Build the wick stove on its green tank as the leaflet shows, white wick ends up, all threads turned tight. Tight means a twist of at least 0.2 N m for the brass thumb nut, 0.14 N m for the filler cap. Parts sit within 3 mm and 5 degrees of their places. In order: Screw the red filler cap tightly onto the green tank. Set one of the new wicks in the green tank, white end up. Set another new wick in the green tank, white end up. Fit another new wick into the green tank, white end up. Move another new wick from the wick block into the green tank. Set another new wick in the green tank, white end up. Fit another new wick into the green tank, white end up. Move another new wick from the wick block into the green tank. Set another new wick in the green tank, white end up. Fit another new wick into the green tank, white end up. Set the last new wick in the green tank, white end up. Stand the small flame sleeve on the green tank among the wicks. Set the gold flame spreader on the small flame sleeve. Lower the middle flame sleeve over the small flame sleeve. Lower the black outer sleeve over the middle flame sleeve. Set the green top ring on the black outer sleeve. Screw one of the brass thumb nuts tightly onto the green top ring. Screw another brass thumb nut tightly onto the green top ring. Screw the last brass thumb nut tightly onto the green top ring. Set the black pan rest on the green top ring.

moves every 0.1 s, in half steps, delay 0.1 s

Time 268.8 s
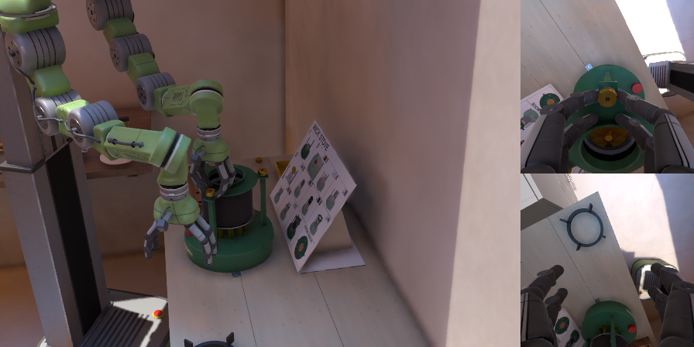C529 R454696518500600500402500521119t519433646i518568647m482567647r482432647e400642573 L466697589500600500403500526022t518519647i518480647m482481646r482519647e423653652

Lt500484493i500523490m500521490r500478490
Li500522491m500518492
Lt500484494i500523491m500511496r500489496
hold
Lr500490496
L495496504m500510495
hold
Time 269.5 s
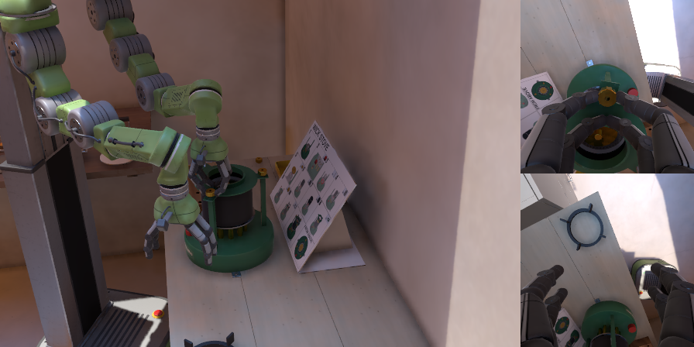C529 R454696518500600500402500521119t519433646i518568647m482567647r482432647e400642573 L466697590500600500402500521018t518517646i518482646m482494642r482505642e423652652

hold
L503496500498546501500
L510496497498592501500
L511496492500614500500
L509496489500616500500
L506496488500618500500
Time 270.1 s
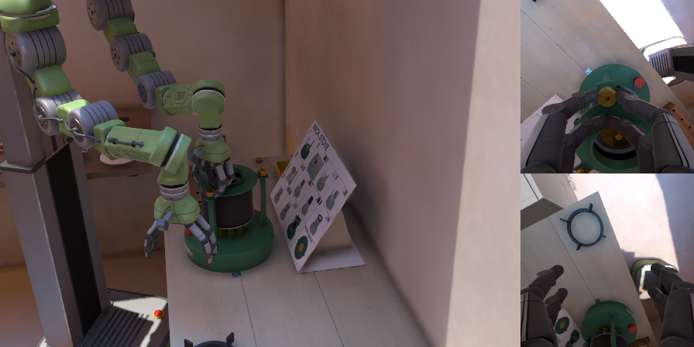C529 R454696518500600500402500521119t519433646i518568647m482567647r482432647e400642573 L468697589500600500425500567018t518517646i518483646m482494642r482505642e425650651

L502496486500616500500
L499496486497616500500
L495496486498616501500
L491496487500616500500
L488496487499614498500
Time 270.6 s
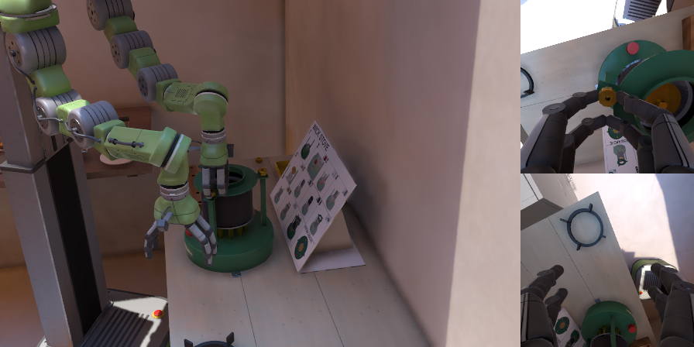C529 R454696517500600500402500521119t519433646i518568647m482567647r482432647e400642573 L469697584499600500520500598018t518517646i518483646m482494642r482505642e426644648

L485496489497614500500
L482496493500616500500
L479496495500616500500e494498492
L479496498500616500500e492504496
L480496503500616500500e493508500
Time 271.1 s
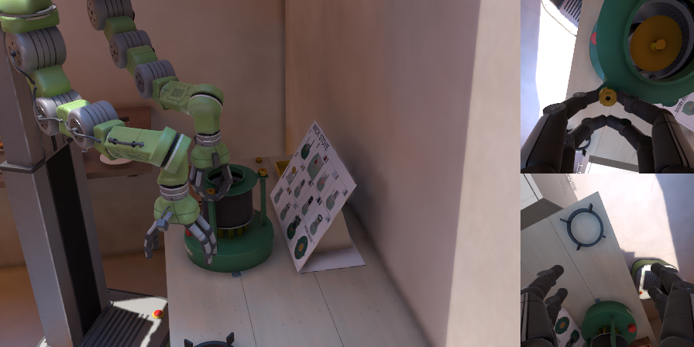C529 R454696517500600500402500521119t519433646i518568647m482567647r482432647e400642573 L466697581500600500597500522018t518518647i518484646m482494642r482505642e424642646

L479496505500616500500
L480496510500614500500
L482496513500614500500
L483498515500616500500
L486498518500616500500
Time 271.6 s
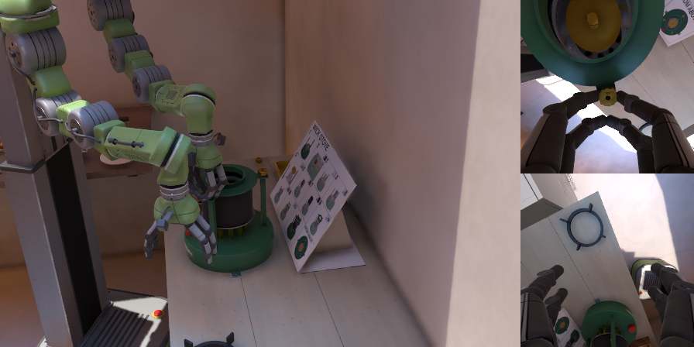C529 R454696518500600500402500521119t519433646i518568647m482567647r482432647e400642573 L462697582500600500576500435018t518518647i518483646m482494642r482505642e422645648

L490496520500616500500
L493496520500616500500
L497496520500616500500
L500496520500616500500
L504498519500616500500
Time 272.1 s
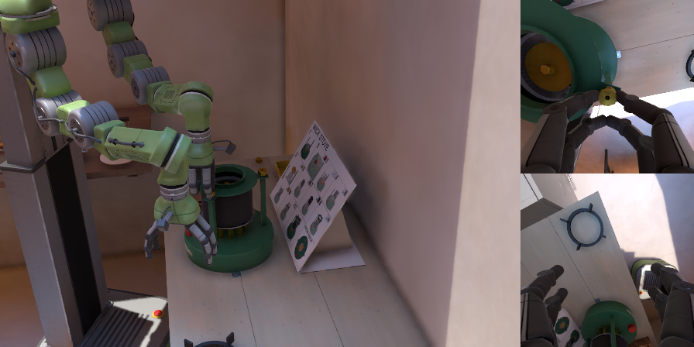C529 R454696518500600500402500521119t519433646i518568647m482567647r482432647e400642573 L460697586500600500483500402018t518517646i518483647m482494642r482505642e420647651

L507498517500616500500t500488495i500517493m500508496r500492496
L509496513500616500500t500496499i500506498m500503499r500497499
L510496510500600500500t500501500i500499500m500499500r500501500
L501498504500522500500t500502500m500499500r500501500
L489498498500440500500t500502500i500499500m500498500r500502500
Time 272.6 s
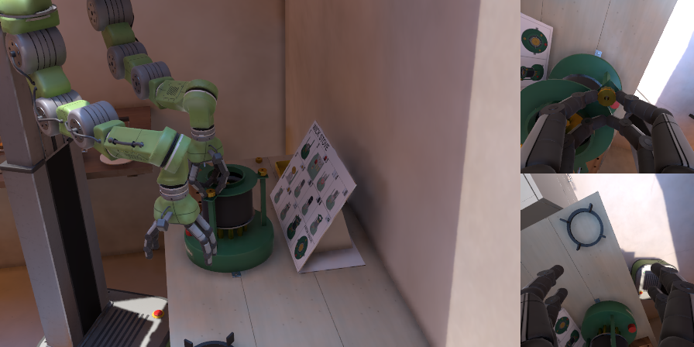C529 R454696518500600500402500521119t519433646i518568647m482567647r482432647e400642573 L463697589500600500408500462021t519517647i518481647m482493643r482506643e421644654

L484496495500396500500t500503500i500499500m500498500r500502500
L486494491500386500500t500506500i500496499m500492501r500508501
L489492488500384500500i500495499m500488502r500514502
L493492488500384500500m500488503r500514503
L498494487500384500500i500498500m500491503r500510503
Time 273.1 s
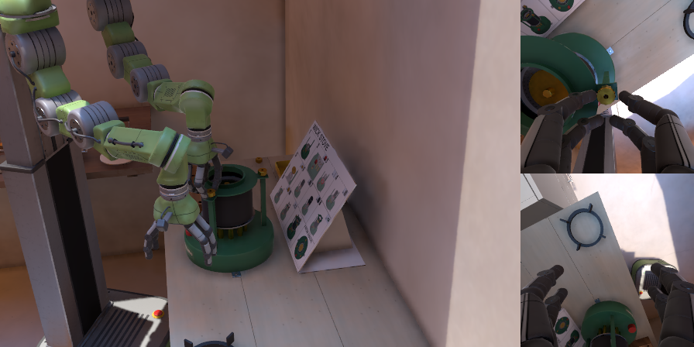C529 R454696517500600500402500521119t519433646i518568647m482567647r482432647e400642573 L460696587499600500463500407031t518524647i518477646m482485644r482513644e420646652

L501498487500384500500m500494502r500506502
L503498488499384498500i500501500
L506498488499386498500
L509496491500386500500r500501500
L511496495500384500500m500499500r500501500
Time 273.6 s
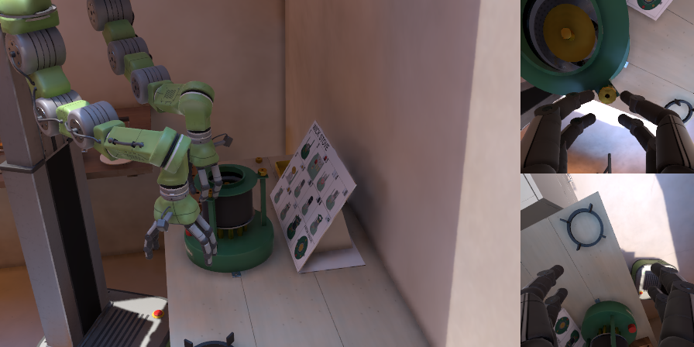C529 R454696517500600500402500521119t519433646i518568647m482567647r482432647e400642573 L461696582500600500561500421034t518525647i518475646m482476647r482524647e421645648

L513498498500384500500
L514498499500384500500
L515498504500384500500
L515498507499386498500
L514498512499386498500
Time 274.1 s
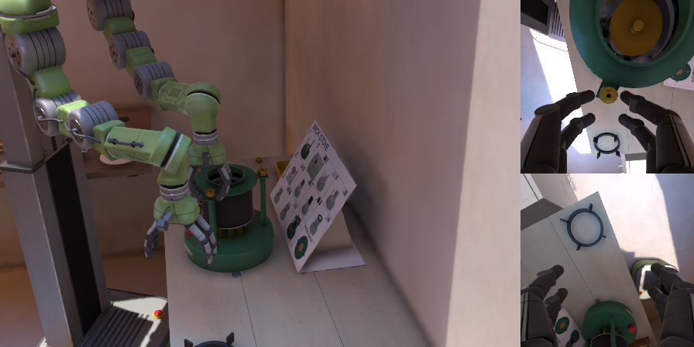C529 R454696517500600500402500521119t519433646i518568647m482567647r482432647e400642573 L465696581499600500599501513034t518525647i518475646m482475647r482525647e424642646

L512496513500384500500
L510498517500384500500
L507496520500384500500
L504498522500386500500
L501498522500386500500
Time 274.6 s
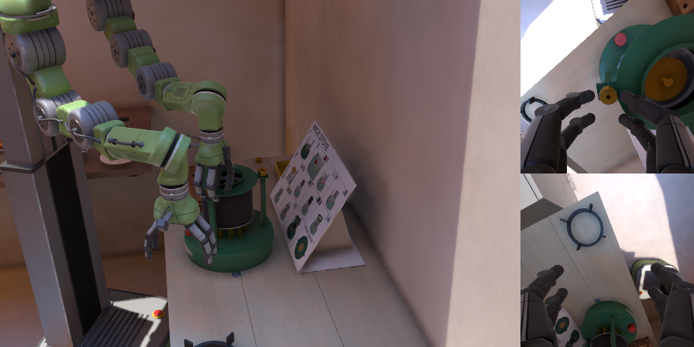C529 R454696518500600500402500521119t519433646i518568647m482567647r482432647e400642573 L469696583500600500539500592034t518525647i518475646m482475647r482525647e426643647

L495502521500386500500
L491502521500384500500
L488504521500384500500
L486506518500384500500t500497500i500502500m500503500r500499500
L483506515500386500500t500492500i500508500m500508500r500495501
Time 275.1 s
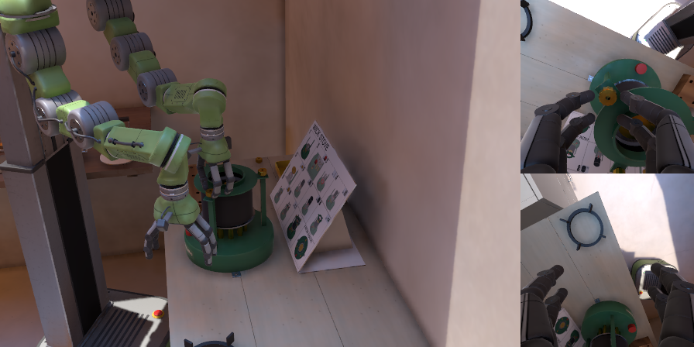C529 R454696517500600500402500521119t519433646i518568647m482567647r482432647e400642573 L468696588500600500441500581034t518525647i518475646m482475647r482521645e425649651

L482500513500394500500t500489500i500511500m500512500r500491501
L487496509500430500500t500497499i500504499m500505499r500496499
Lt500493497i500511496m500511496r500489496
Lt500488494i500520491m500516492r500483492
Lt500485494i500523490m500518491r500481492
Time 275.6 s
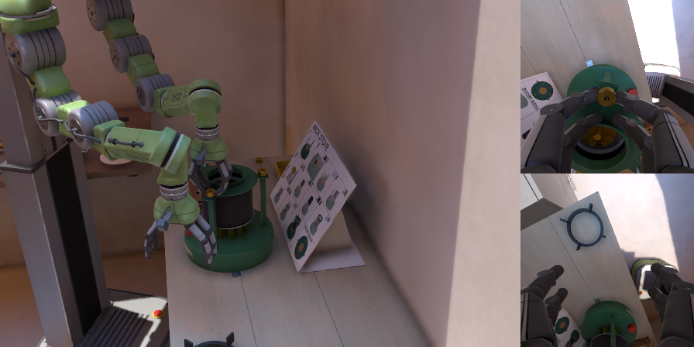C529 R454696518500600500402500521119t519433646i518568647m482567647r482432647e400642573 L466697590500600500402500521021t518518646i518480646m482485645r482515645e423653652

L500496503500508500500t500484494i500523490m500514494
L503496500500546500500i500523491m500511496
L510496497498588501500
L512496493498610501500
L510496490500614500500
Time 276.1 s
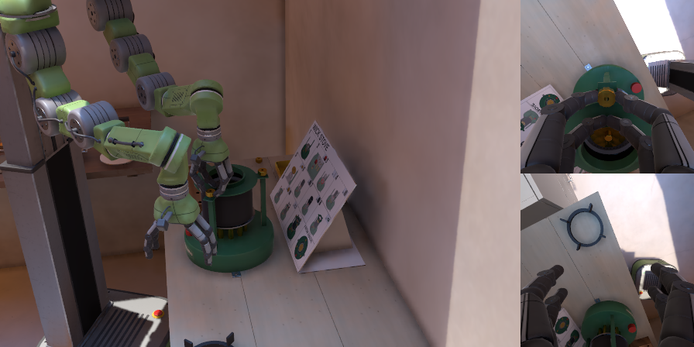C529 R454696518500600500402500521119t519433646i518568647m482567647r482432647e400642573 L467697589500600501414499551018t518516646i518482646m482494642r482506642e424651651

L506498488499616498500
L504498485497616500500
L499498486498616501500
L497498485500616500500
L492498486499614498500
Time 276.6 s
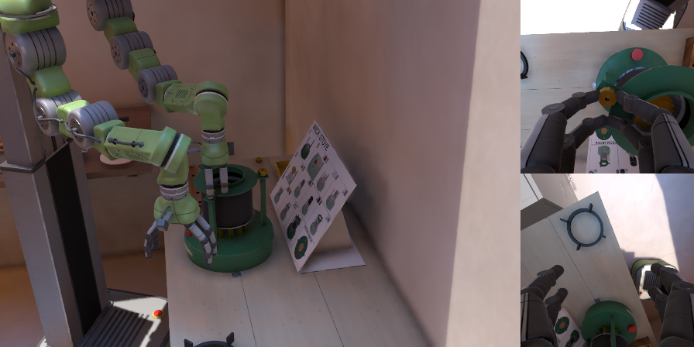C529 R454696518500600500402500521119t519433646i518568647m482567647r482432647e400642573 L469697585499600500500500600018t519517646i518483646m482494642r482506642e426645649

L488496487499614498500
L485498489500614500500
L483498490498614501500
L481498494498616501500
L479498498500616500500
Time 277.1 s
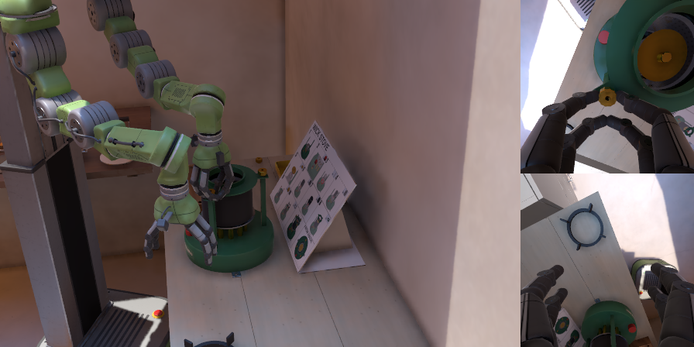C529 R454696518500600500402500521119t519433646i518568647m482567647r482432647e400642573 L467697581500600500586500551018t519517647i518483646m482494642r482506642e425641646

L477498502500614500500
L476498505498614501500
L479498508498616501500
L479498513500616500500
L482498516500614500500
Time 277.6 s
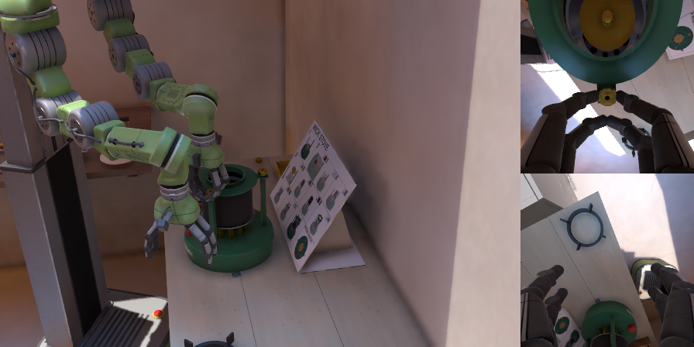C529 R454696518500600500402500521119t519433646i518568647m482567647r482432647e400642573 L463697581500600500588500452018t519517646i518483646m482494642r482506642e422643647

L486498518500614500500
L489498518500616500500
L491498521500616500500
L495498521500616500500
L500498520500614500500
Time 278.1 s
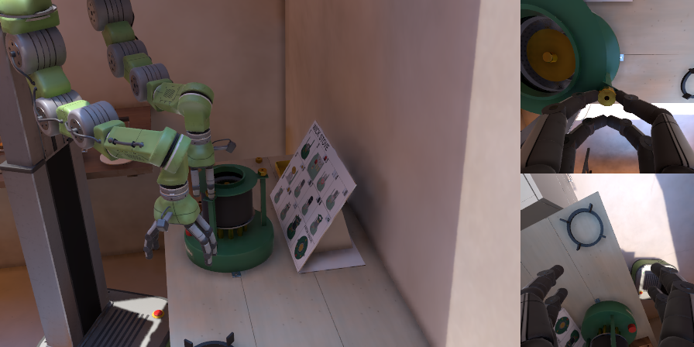C529 R454696518500600500402500521119t519433646i518568647m482567647r482432647e400642573 L460697585500600500503500400018t519516646i518482646m482494642r482506642e420645651

L503498520500614500500
L507498520500616500500t500488495i500518493m500508496r500492496
L509498516500616500500t500496499i500506498m500503499r500497499
L509498513500600500500t500501500i500499500m500499500r500501500
L499498506500524500500i500499500m500499500r500501500
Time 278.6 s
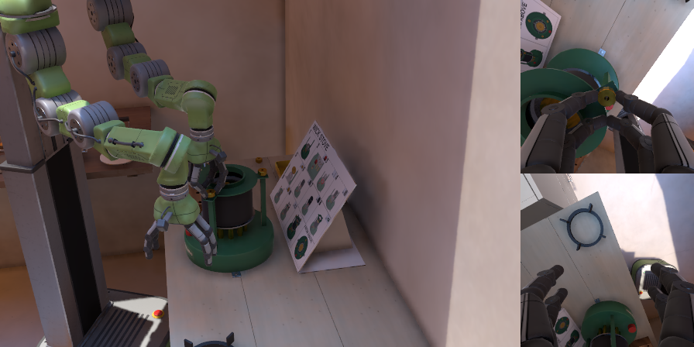C529 R454696517500600500402500521119t519433646i518568647m482567647r482432647e400642573 L462697589500600500416500447019t519516646i518481647m482494643r482506642e420642654

L490498500500440500500t500502500i500499500m500498500r500502500
L485496493500394500500t500502500i500499500m500498500r500502500
L486492491500384500500t500506500i500495500m500492501r500508501
L489492488500384500500t500507500i500493500m500487503r500513503
L493494488500384500500t500505500i500495500m500487503r500513503
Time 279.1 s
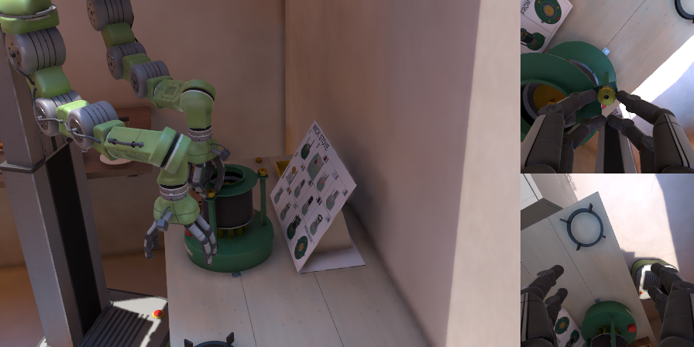C529 R454696517500600500402500521119t519433646i518568647m482567647r482432647e400642573 L461697588500600500445500417027t519520647i518478647m482490643r482510643e420644653

L498494487500386500500i500500499m500490503r500510503
L499496486500384500500m500494501
L502498486500384500500i500502500r500503501
L506498488500384500500m500498500
L509498491500386500500r500501500
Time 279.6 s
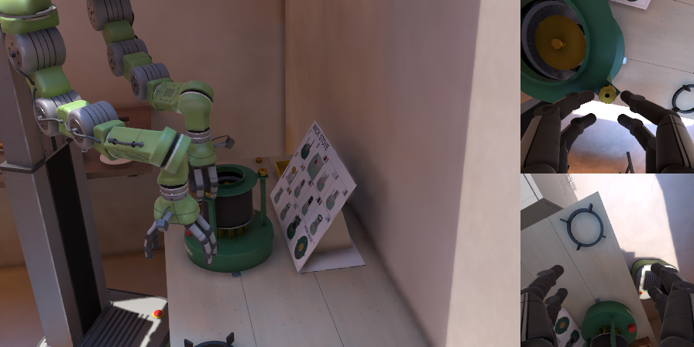C529 R454696518500600500402500521119t519433646i518568647m482567647r482432647e400642573 L461696583500600500553501415034t519525647i518475646m482476646r482524647e421643648

L512498493499386498500r500501500
L513498498499384498500
L516496501500384500500
L515496504500384500500
L515498507500384500500
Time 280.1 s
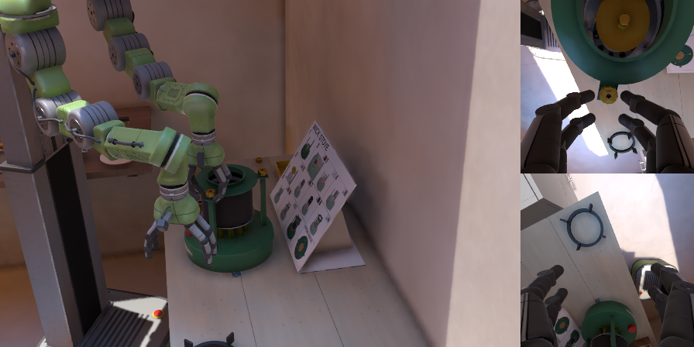C529 R454696517500600500402500521119t519433646i518568647m482567647r482432647e400642573 L464696581500600500600500492034t519525647i518475647m482475646r482525647e424641646

L513500511499384498500
L512498513499386498500
L509498519500386500500
L507496520500384500500
L504498522500384500500
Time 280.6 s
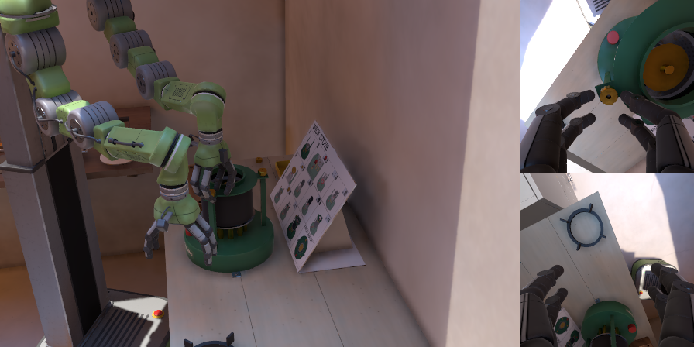C529 R454696517500600500402500521119t519433646i518568647m482567647r482432647e400642573 L468696582500600500558500582034t519525647i518475647m482475646r482525647e426642647

L499498523500386500500
L496500522500386500500
L493502520500384500500
L489504518500384500500
L486506518500386500500t500497500i500503500m500502500r500499501
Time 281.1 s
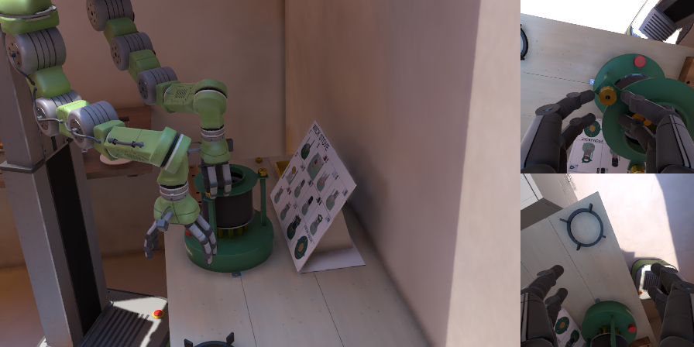C529 R454696517500600500402500521119t519433646i518568647m482567647r482432647e400642573 L469696587500600500449500586034t519525647i518475647m482475646r482522646e425649650

L483506517500386500500t500491500i500509500m500508500r500495501
L482502513500392500500t500493500i500506500m500506500r500496500
L489498508500430500500t500495498i500508498m500508498r500492498
L494498505t500491496i500516494m500514495r500485495
L497496502500496500500t500485494i500524490m500521491r500478491
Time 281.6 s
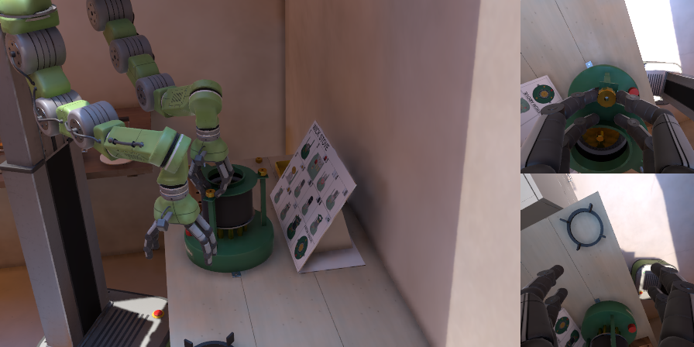C529 R454696518500600500402500521119t519433646i518568647m482567647r482432647e400642573 L466697590500600500403500523022t519519647i518480647m482482646r482518646e423653652

L497496502i500523490
L498496504500508500500t500482492i500528487m500515493r500485492
L504496502500546500500t500474487i500538479m500524486r500476485
L509496499498588501500t499473486i500539477m500525485r500475484
L511496495498612501500t499472486i500540476m500526484r500474483
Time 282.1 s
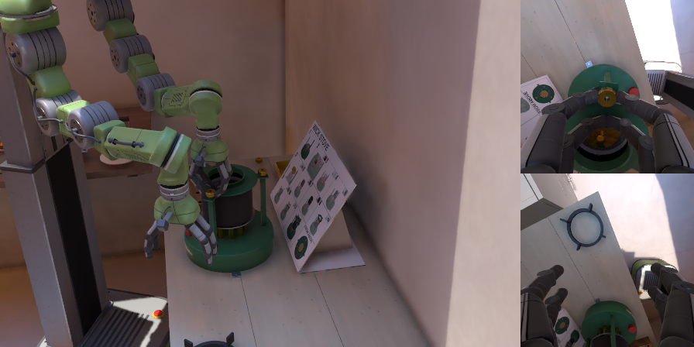C529 R454696518500600500402500521119t519433646i518568647m482567647r482432647e400642573 L466697589500600501406500533018t519517646i518483646m482494641r482505642e424652652

L510496490500616500500
L506496488499616498500
L503496488497616500500
L499496486498616501500
L497496485500614500500
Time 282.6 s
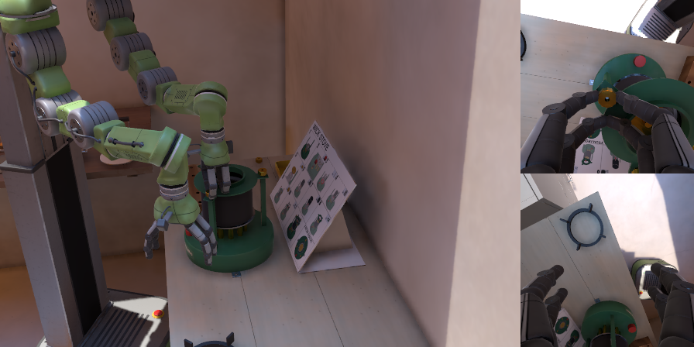C529 R454696518500600500402500521119t519433646i518568647m482567647r482432647e400642573 L469697586500600500479500598017t518516646i518483646m482495641r482505642e426646650

L492496486499614498500t500473486i500539477m500525485r500475484
L489496485499614498500
L486496488500616500500
L483496490498616501500i500538478m500524485
L481496494498616501500
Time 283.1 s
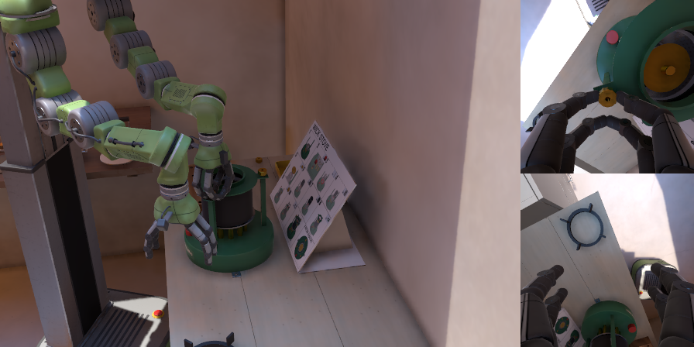C529 R454696518500600500402500521119t519433646i518568647m482567647r482432647e400642573 L468698582500600501574500568017t518517646i518483646m482495642r482505642e425641647

L479496498500614500500
L478496501500614500500
L478496504500616500500
L479496508500614500500
L479496513500614500500i499538478r500476485
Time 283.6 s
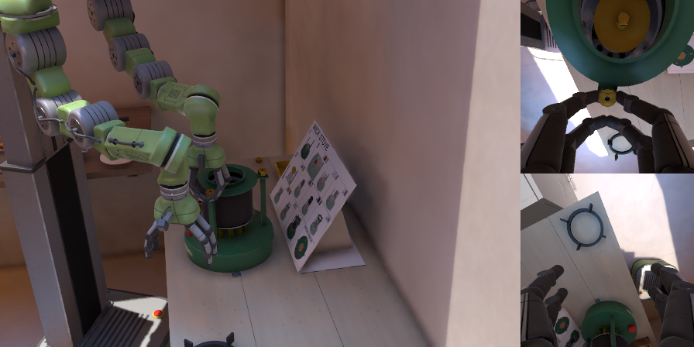C529 R454696518500600500402500521119t519433646i518568647m482567647r482432647e400642573 L463698581500600500592500461017t518517646i518483646m482495642r482505642e422642647

L482496516498616501500
L485496516498616501500
L487496519500616500500
L490496520500614500500
L495496521500614500500t500474487i499537479m500523486
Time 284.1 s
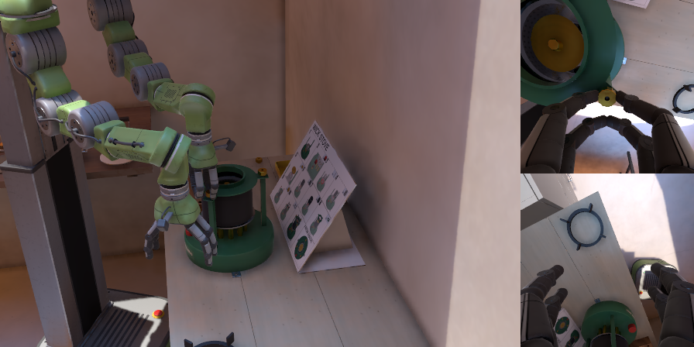C529 R454696518500600500402500521119t519433646i518568647m482567647r482432647e400642573 L461698584500600500524500403017t518516646i518483646m482495642r482505642e420644650

L498496521500616500500
L503496520500616500500
L506496518500616500500t500480491i499529486m500518490r500482490
L509496516500616500500t500493497i500511496m500506497r500493497
L508496511499600498500t500501500i500499500m500499500r500501500
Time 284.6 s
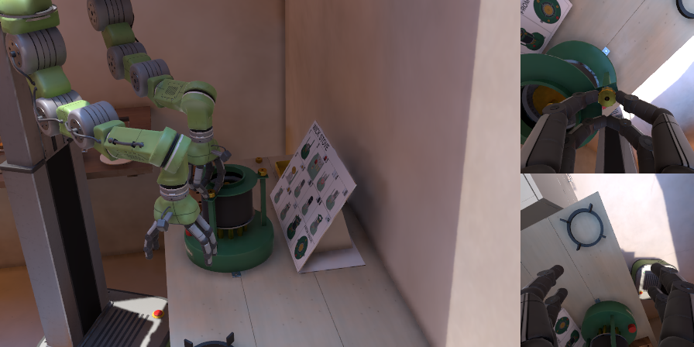C529 R454696517500600500402500521119t519433646i518568647m482567647r482432647e400642573 L462698588499600500428500430018t519516646i518483647m482495642r482505642e420642653

L499496506499522498500t500502500m500499500
L489496498500438500500t500502500i500499500m500499500r500501500
L485496493500394500500t500502500m500499500r500502500
L486494491500384500500t500506500i500496499m500492501r500508501
L487494489500384500500i500495499m500487502r500513502
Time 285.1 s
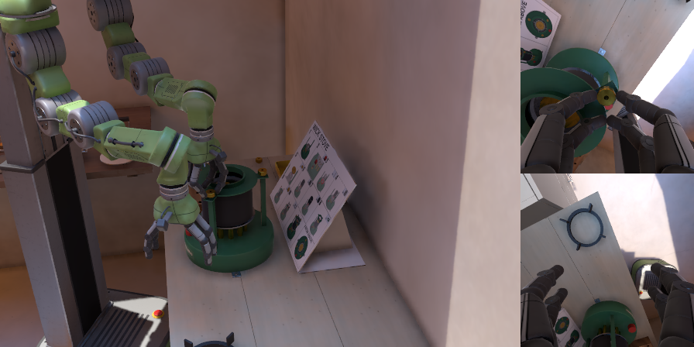C529 R454696517500600500402500521119t519433646i518568647m482567647r482432647e400642573 L461697588500600500437500423025t519520646i518479647m482492643r482508643e420643653

L493492488500384500500m500487503r500514503
L498494487500384500500i500498500m500490503r500510503
L501498487500382500500m500494502r500506502
L503498488500382500500i500501500r500504501
L506498488499384498500m500498500
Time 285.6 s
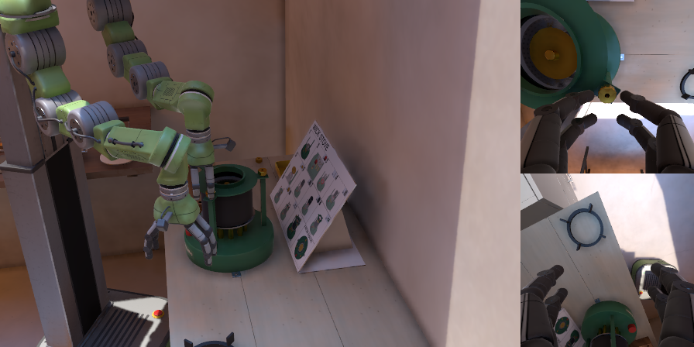C529 R454696518500600500402500521119t519433646i518568647m482567647r482432647e400642573 L460696584500600500526501403034t519525646i518474646m482477646r482523646e421643650

L510498490499384498500
L511498495500384500500m500499500
L513496498500384500500
L516498501500384500500
L515498504500384500500
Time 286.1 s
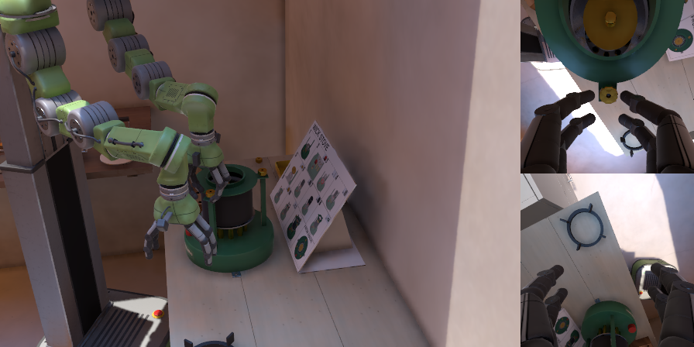C529 R454696517500600500402500521119t519433646i518568647m482567647r482432647e400642573 L463696581500600500596500474033t519525646i518475646m482475646r482525646e423642647

L515498507499382498500
L513496511499382498500
L512498516500384500500
L509498519500384500500
L507498520500384500500
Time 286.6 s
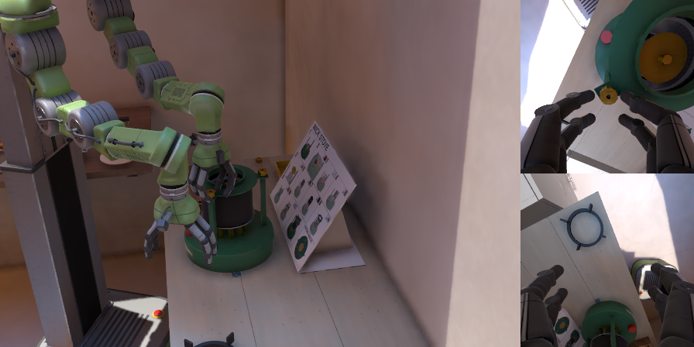C529 R454696517500600500402500521119t519433646i518568647m482567647r482432647e400642573 L468696582500600500571500571033t519525646i518475646m482475646r482525646e425641647

L504500522500384500500
L499502523500384500500
L495504521500384500500
L493504520500384500500t499499500i500502500m500502500r500498500
L487502519500384500500t499493500i500508500m500507500r500493500
